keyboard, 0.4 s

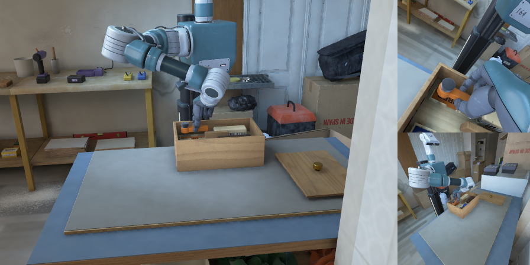R -20 444 1196, -21 97 8, -10 -11 99, 6, tips 16 31 125, 16 60 126, 7 44 64, -10 43 57, -22 42 51. Base. Camera 557, -1 36 93, 100 2 0

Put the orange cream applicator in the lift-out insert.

> a2 f9 w1 x6 ring 0 -1 1 little 0 0 1
